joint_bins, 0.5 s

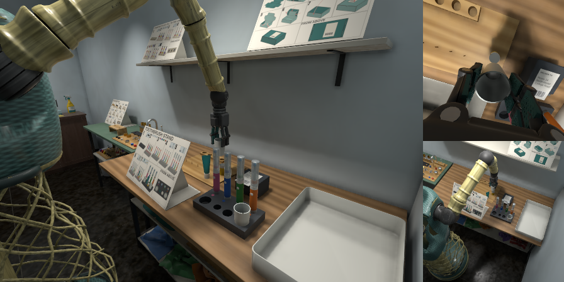R joints 128 16 0 98 -20 -29 9, 762 -353 1005, 2 0 -100, -7 -100 0, 54. Torso joints 812. Base. Camera 7 -945 1335, 72 62 -32, 65 -76 -2

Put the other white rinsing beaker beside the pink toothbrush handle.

171 135 107 177 120 137 124 100 128 128 128 128
